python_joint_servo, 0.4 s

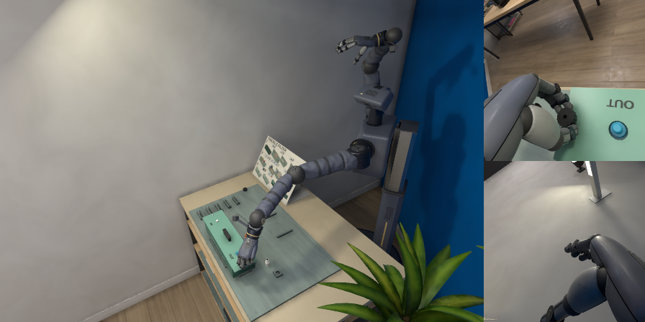R joints 163 12 -53 73 87 -104 36, 222 8 826, 68 7 -73, 59 54 60, 96, tips 15 -12 123, 21 106 124, 4 106 125, -13 107 122, -28 104 102. L joints 83 38 105 44 -98 -42 16, 399 851 107, 10 1 -100, 8 -100 0, 22, tips 16 -27 124, 23 -63 125, 6 -63 125, -10 -40 62, -21 -39 56. Torso joints 694. Base. Camera -142 1558 1219, 48 -70 -53, -85 -52 -10
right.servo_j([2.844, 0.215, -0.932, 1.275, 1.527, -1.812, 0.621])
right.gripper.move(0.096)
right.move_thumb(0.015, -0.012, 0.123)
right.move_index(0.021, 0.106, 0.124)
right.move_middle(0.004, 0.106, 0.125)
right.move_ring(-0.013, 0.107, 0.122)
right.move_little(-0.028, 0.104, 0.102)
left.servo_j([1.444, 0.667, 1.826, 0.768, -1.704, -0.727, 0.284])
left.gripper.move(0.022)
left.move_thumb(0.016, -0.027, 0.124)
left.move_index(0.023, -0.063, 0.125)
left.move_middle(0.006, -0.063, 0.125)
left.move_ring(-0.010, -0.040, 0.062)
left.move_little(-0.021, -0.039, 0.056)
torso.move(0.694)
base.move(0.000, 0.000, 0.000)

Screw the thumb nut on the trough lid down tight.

right.servo_j([2.844, 0.214, -0.932, 1.276, 1.527, -1.812, 0.623])
left.servo_j([1.587, 0.792, 2.040, 0.740, -1.542, -0.698, -0.791])
left.gripper.move(0.007)
left.move_thumb(0.016, -0.049, 0.117)
left.move_index(0.022, -0.051, 0.122)
left.move_middle(0.006, -0.053, 0.121)
left.move_ring(-0.010, -0.040, 0.059)
left.move_little(-0.021, -0.040, 0.053)
